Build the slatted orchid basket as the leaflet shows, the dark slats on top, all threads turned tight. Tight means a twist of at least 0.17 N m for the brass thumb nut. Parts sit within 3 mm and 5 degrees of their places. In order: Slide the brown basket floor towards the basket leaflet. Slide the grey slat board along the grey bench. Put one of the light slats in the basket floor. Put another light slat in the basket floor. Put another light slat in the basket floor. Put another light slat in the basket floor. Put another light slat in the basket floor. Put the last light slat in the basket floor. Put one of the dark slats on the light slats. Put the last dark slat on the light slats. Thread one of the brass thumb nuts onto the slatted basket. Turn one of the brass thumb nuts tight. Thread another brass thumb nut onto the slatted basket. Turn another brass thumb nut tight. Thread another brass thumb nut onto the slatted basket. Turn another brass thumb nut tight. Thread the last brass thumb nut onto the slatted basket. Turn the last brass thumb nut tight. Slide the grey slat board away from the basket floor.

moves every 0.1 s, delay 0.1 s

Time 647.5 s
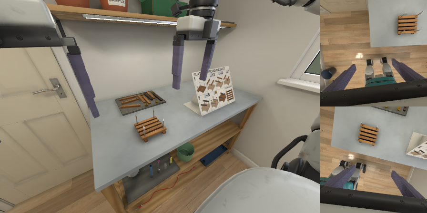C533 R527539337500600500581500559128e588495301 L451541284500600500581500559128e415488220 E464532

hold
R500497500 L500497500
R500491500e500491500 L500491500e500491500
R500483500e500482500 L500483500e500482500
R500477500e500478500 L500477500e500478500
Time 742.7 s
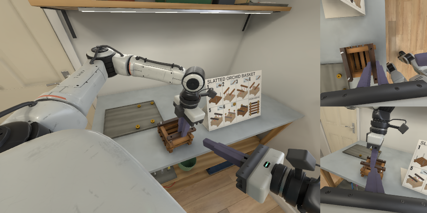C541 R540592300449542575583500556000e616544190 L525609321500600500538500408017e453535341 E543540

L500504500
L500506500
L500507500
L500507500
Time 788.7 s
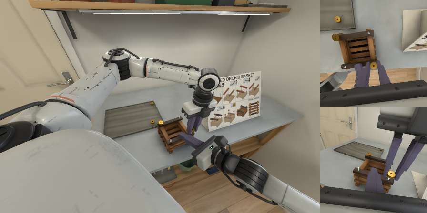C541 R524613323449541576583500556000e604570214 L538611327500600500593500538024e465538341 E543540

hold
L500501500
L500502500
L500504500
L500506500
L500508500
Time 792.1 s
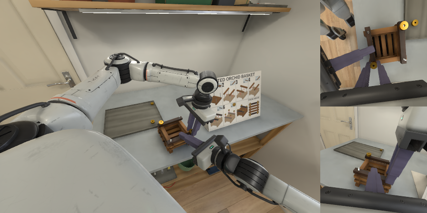C541 R524613323449541576583500556000e604570214 L538614327500600500469500595024e465541341 E543540

hold
hold
L500502501500500500510
hold
hold
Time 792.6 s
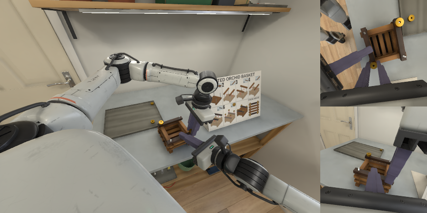C541 R524613323449541576583500556000e604570214 L538614327500600500473500596024e465541341 E543540

hold
L501500500500496500500
L501500500500476500500
L500500500500454500500
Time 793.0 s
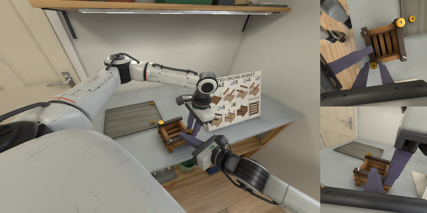C541 R524613323449541576583500556000e604570214 L538615327500600500466500594034e465541341 E543540

L500500501500444500500e499496500
L500500501500443500500
L500499500500442500500
L500500500500442500500
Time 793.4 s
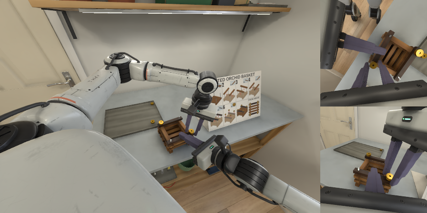C541 R524613323449541576583500556000e604570214 L538614327500600500408500539034e465541341 E543540

L500500500500442500500e500499500
L500500500500442500500
L500500500500442500500e500498500
L500501500500442500500
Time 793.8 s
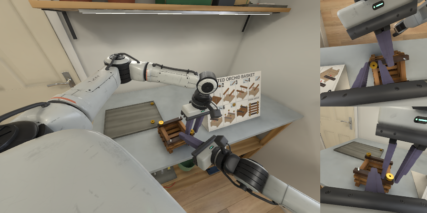C541 R524613323449541576583500556000e604570214 L538615327500600500411500454034e465541341 E543540

L500500501500442500500e500498500
L500500500500442500500
L501500500500442500500e502496499
L500501500500443500500
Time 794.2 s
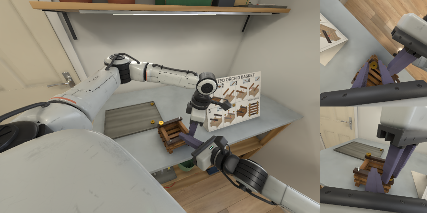C541 R524614323449541576583500556000e604571214 L538615327500600500478500402034e465541341 E543540

L500499501500443500500
L500499501500442500500
L500501500500442500500e501497500
L500501500500442500500
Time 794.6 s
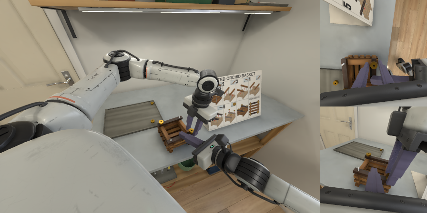C541 R524612323449541576583500556000e605570214 L538613327500600500560500420034e465539341 E543540

L500500500500442500500
L500501500500442500500e500499500
L500500501500442500500
L500500501500442500500
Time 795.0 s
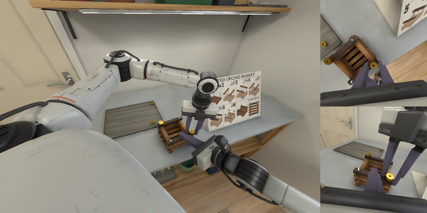C541 R524613323449541576583500556000e604570214 L538614327500600500600500495034e465539341 E543540

L500500500500442500500e499498500
L500500500500446500466
L500500500500467500500
L500500500500488500500
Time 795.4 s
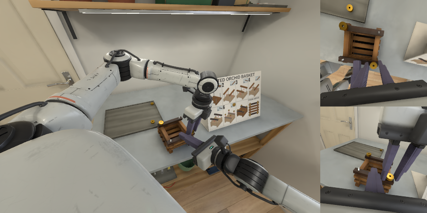C541 R524613323449541576583500556000e604570214 L538614327499600500573501568034e465538341 E543540

hold
L500500501500504500500
L500500501500525500500e499498500
L500500501500546500500
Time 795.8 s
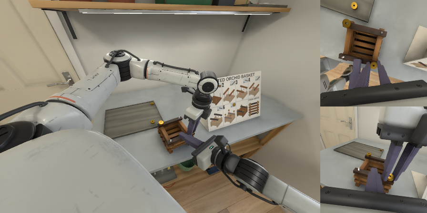C541 R524613323449541576583500556000e604570214 L538614327499600500575501567024e465538341 E543540

L500500501500556500500
L500500500499558500500e500500500
L500500500499558500500
L500500500500558500500
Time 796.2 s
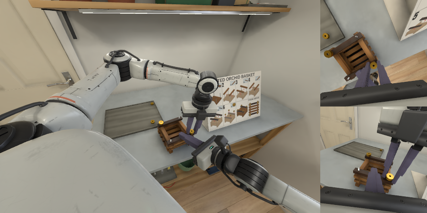C541 R524613323449541576583500556000e604570214 L538614327500600500599500490024e465539341 E543540

L500500501500558500500
L500500501500558500500e500500500
L500500501500558500500
L500500501500558500500
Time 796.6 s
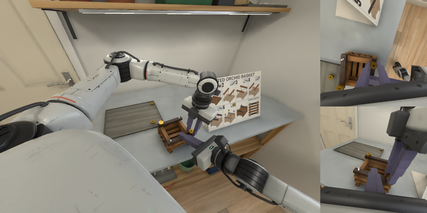C541 R524613323449541576583500556000e604570214 L538614327500600500556500417024e465540341 E543540

L500500501500558500500e500500500
L500500501500558500500
L500500501500558500500
L500500501500558500500e500501500
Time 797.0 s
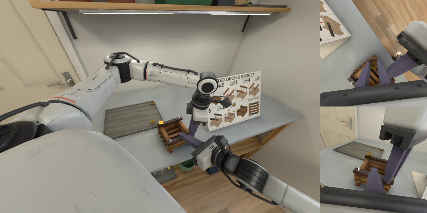C541 R524613323449541576583500556000e604570214 L538615327500600500472500404024e465540341 E543540

L500500501500558501500
L500500501500558501500
L500500501499558500500e500500500
L500500501499558500500
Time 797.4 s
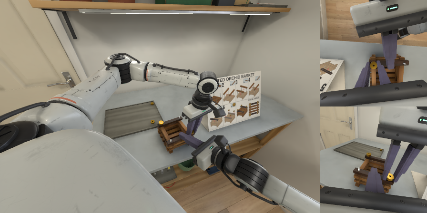C541 R524613323449541576583500556000e604570214 L538614327500600500409500460024e465541341 E543540

L500500501500558500500
L500500501500558500500e499498500
L500500501500558500500
L500500501500558500500
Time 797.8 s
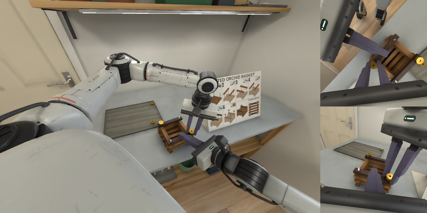C541 R524613323449541576583500556000e604570214 L538614327500600500410500544024e465541341 E543540

L500500501500558500500
L500500501500554500500e500500500
L500500501500534500500
L500500501500512500500
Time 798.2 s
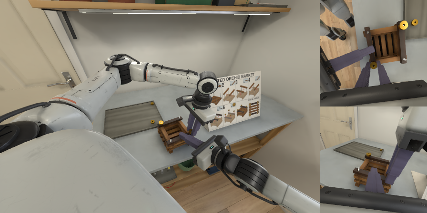C541 R524613323449541576583500556000e604570214 L538615327500600500469500595024e465542341 E543540

L500500501500502500500
hold
L500500501500500500510
hold
hold
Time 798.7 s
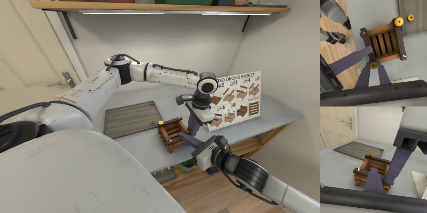C541 R524613323449541576583500556000e604570214 L538615327500600500474500597024e465542341 E543540

hold
L500501500500496500500
L500501500500476500500
L500501500500454500500e500499500
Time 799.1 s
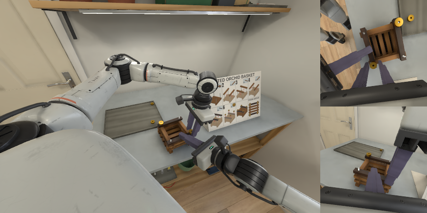C541 R524613323449541576583500556000e604570214 L538615327500600500472500596034e465542341 E543540

L500500500500444500500
L501500500500442500500e500498500
L500500500500442500500
L500500500500442500500e500498500
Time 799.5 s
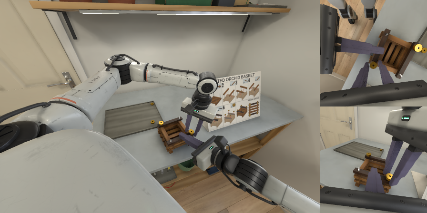C541 R524614323449541576583500556000e604571214 L538615327500600500413500549034e465542341 E543540

L500500500500442500500
L500500500500442500500
L500501500500442500500e502497499
L500501501500442501500
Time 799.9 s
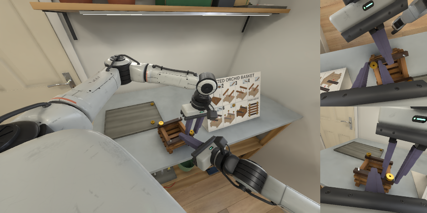C541 R524614323449541576583500556000e604571214 L538616327500600500406500465034e464542341 E543540

L501499500500442500500
L501498500500442500500
L499500500500443500500e501497500
L500501500500443500500
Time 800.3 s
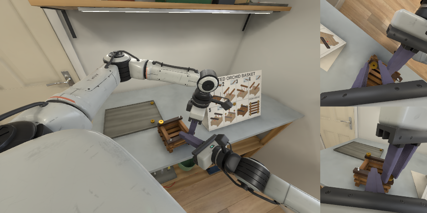C541 R524612323449541576583500556000e605569214 L538613327500600500467500406034e465539341 E543540

L500501500500442500500
L500501501500442500500e500499500
L500500501500442500500
L500500500500442500500
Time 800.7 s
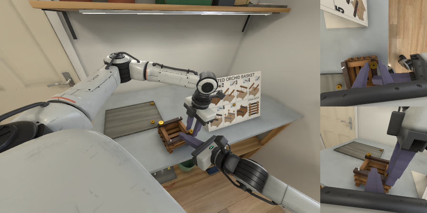C541 R524614323449541576583500556000e604571214 L538615327500600500550500414034e465540341 E543540

L500500500500442500500e502496499
L500500500500442500500
L501499501500442500500
L500500500500442500500
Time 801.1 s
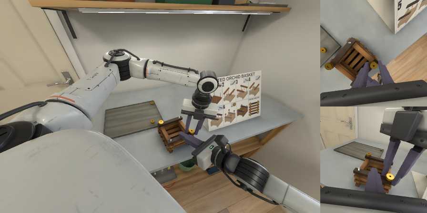C541 R524612323449541576583500556000e604570214 L538614327500600500599500483034e465538341 E543540

L500501500500442500500e500497500
L500500500500446500466
L500500501500467500500
L500501501500488500500
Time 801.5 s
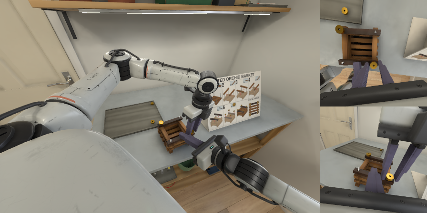C541 R524613323449541576583500556000e604570214 L538614327500600500577500563034e465538341 E543540

hold
hold
hold
L500500500500505500500
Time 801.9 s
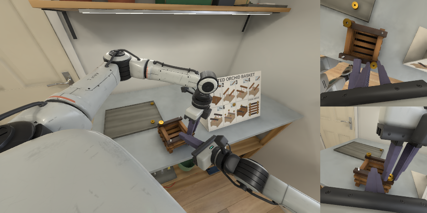C541 R524613323449541576583500556000e604570214 L538614327499600500570500571024e465538341 E543540

L500500500500525500500
L500500500500546500500
L500500500500556500500e500500500
L500500500500557500500
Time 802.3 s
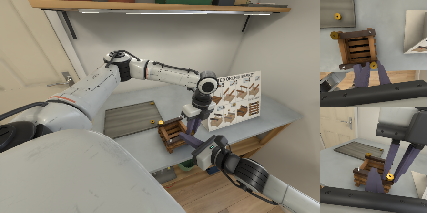C541 R524613323449541576583500556000e604570214 L538614327500600500595500532024e465539341 E543540

L500500500499558500500
L500500500499558500500e500500500
L500500500500558500500
L500500500500558500500
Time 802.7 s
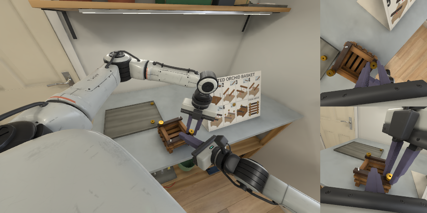C541 R524613323449541576583500556000e604570214 L538614327500600500591500458024e465539341 E543540

L500500500500558500500
L500500500500558500500e500500500
L500500501500558500500
L500500501500558500500
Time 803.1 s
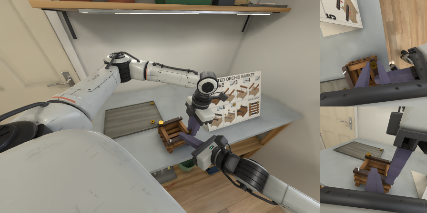C541 R524613323449541576583500556000e604570214 L538614327500600500515500401024e465540341 E543540

L500500501500558500500e500500500
L500500501500558501500
L500500501500557501500
L500500501500557500500e500501500
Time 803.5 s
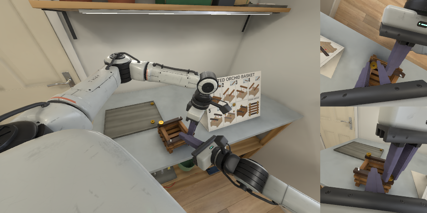C541 R524613323449541576583500556000e604570214 L538615327500600500434500425024e465541341 E543540

L500500501499558500500
L500500501499558500500e499498500
L500500501500558500500
L500500501500558500500
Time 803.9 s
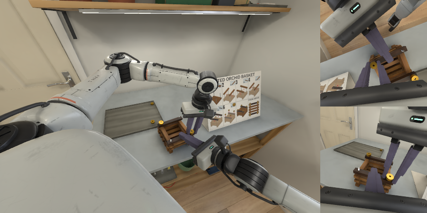C541 R524613323449541576583500556000e604570214 L538614327500600500400500502024e465541341 E543540

L500500501500558500500
L500500501500558500500e500500500
L500500501500558500500
L500500501500554500500
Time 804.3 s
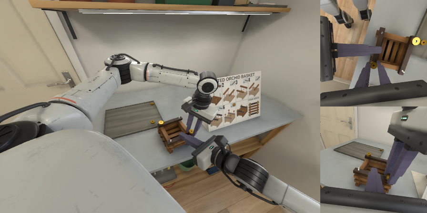C541 R524614323449541576583500556000e604571214 L538615327499600500437500578024e465542341 E543540

L500500501500534500500
hold
L500500501500502500500
hold
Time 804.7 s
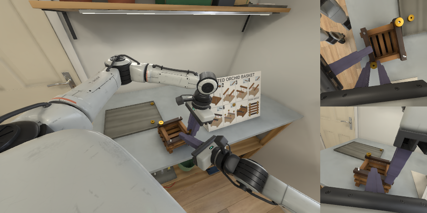C541 R524614323449541576583500556000e604571214 L538615327500600500474500596024e465542341 E543540

hold
L500500501500500500510
hold
hold
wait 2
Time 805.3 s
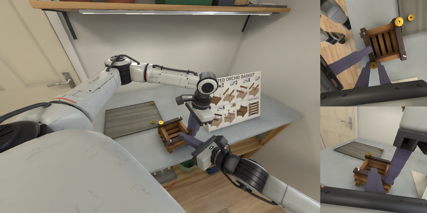C541 R524614323449541576583500556000e604571214 L538615327500600500474499597034e465542341 E543540

hold
L501501500500496500500
L501501500500475500500e500497500
L500501500500454500500
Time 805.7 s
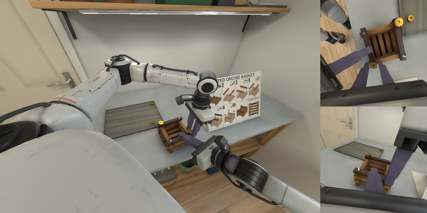C541 R524614323449541576583500556000e604571214 L538615327500600500472499596034e465542341 E543540

L500500500500444500500
L500501500500442500500e499499500
L500500500500442500500
L500500500500442500500e499498500
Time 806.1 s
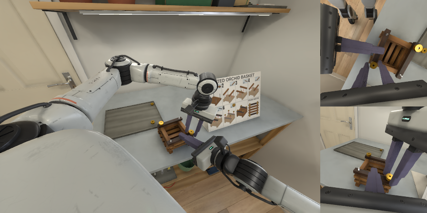C541 R524614323449541576583500556000e604571214 L538615327500600500413500549034e465542341 E543540

L500500500500442500500
L500500501500442500500e500498500
L500500500500443500500
L500500500500443500500
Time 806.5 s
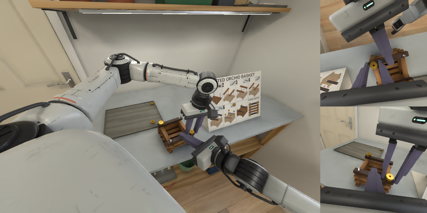C541 R524614323449541576583500556000e604571214 L538615327500600500406500465034e465541341 E543540

L500500500500442500500e502497499
L500500501500442501500
L500500500500442501500
L501500500500442500500
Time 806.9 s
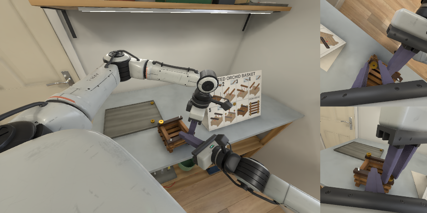C541 R524612323449541576583500556000e605569214 L538613327500600500466500406034e465539341 E543540

L500501500500442500500e501497500
L500500501500442500500
L500500500501442500500
L500501500500442500500e500500500
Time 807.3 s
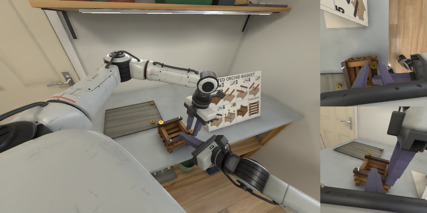C541 R524613323449541576583500556000e604570214 L538614327500600500551500414034e465539341 E543540

L500500500500442500500
L500500501500442500500e499497500
L500500501500443500500
L500500501500443500500
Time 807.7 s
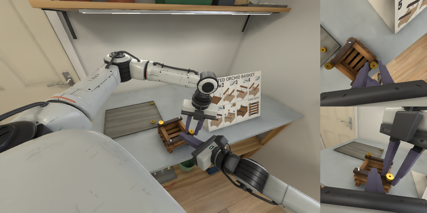C541 R524613323449541576583500556000e604570214 L538615327499600500599501484034e465539341 E543540

L500501500500442500500e499498500
L500501500501446500466
L500500500500466500500
L500500500500488500500
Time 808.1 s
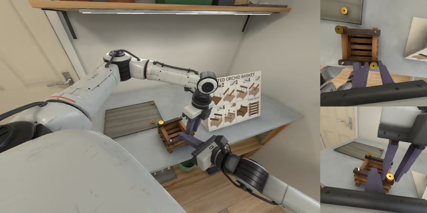C541 R524613323449541576583500556000e604570214 L538615327499600500578500563034e465538341 E543540

hold
hold
hold
L500500500500504500500
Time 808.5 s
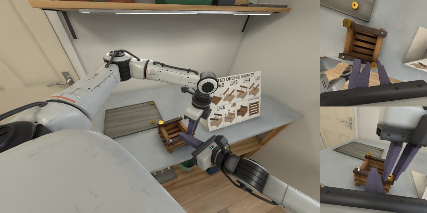C541 R524613323449541576583500556000e604570214 L538615327499600500570500571024e465538341 E543540

L500500500500524500500
L500500500500546500500e500500500
L500500500499556500500
L500500500499558500500
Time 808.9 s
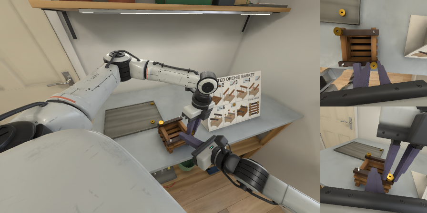C541 R524613323449541576583500556000e604570214 L538615327500600500591500542024e465539341 E543540

L500501500500558500500e500500500
L500501500500558500500
L500501500500558500500
L500501500500558500500
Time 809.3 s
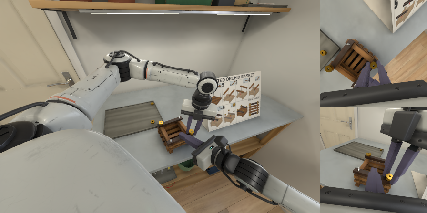C541 R524613323449541576583500556000e604570214 L538615327500600500591500458024e465539341 E543540

L500501500500558501500e500500500
L500501500500557501500
L499501500500557501500
L499501501500558500500e500501500
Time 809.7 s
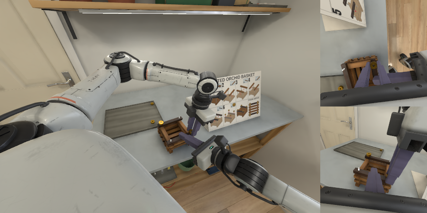C541 R524613323449541576583500556000e604570214 L538615327500600500526500403024e465540341 E543540

L499501501499558500500
L499501501500558500500
L499501501500558500500e500500500
L500501501500558501500
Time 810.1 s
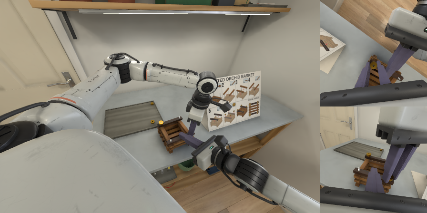C541 R524613323449541576583500556000e604570214 L538615327500600500443500418024e464541341 E543540

L500501501500558501500
L500501501500558500500e499498500
L500501501500558500500
L500501501500558500500
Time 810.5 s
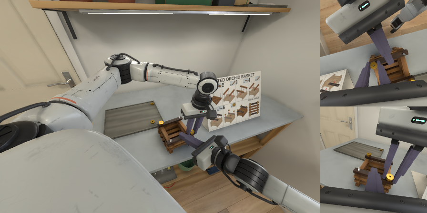C541 R524613323449541576583500556000e604570214 L538615327500600500400500491024e465541341 E543540

L500501501500558500500
L500501501500558500500e500500500
L500501501500558500500
L500501501500554500500
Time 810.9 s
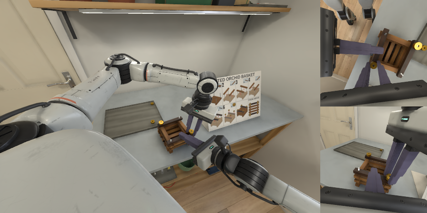C541 R524613323449541576583500556000e604570214 L538615327500600500429500571024e465541341 E543540

L500501501500533500500
L500501501500512500500
hold
hold
